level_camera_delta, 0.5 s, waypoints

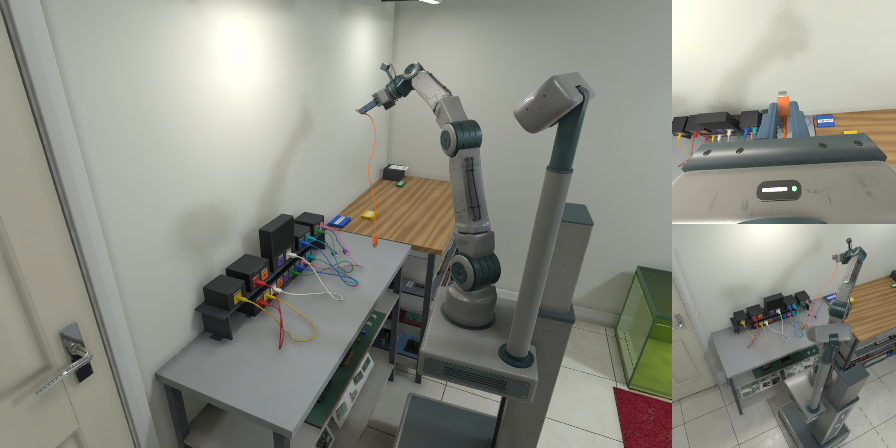R 103 253 1557, -76 56 34, 42 2 91, 16. Base. Camera 848, 0 42 91, 100 0 0

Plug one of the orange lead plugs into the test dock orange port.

R476594482497500492484 B500500500
